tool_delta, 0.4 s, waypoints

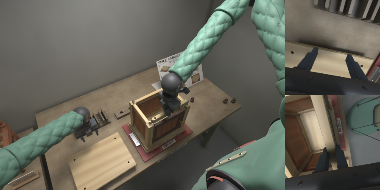R 134 695 516, 4 100 3, 53 0 -85, 17. L -291 881 477, 0 100 1, 85 0 53, 70. Base. Camera 998, 1 74 67, 100 -1 0

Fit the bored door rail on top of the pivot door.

R499501508500500500483 L500500500500500500499 B500501500
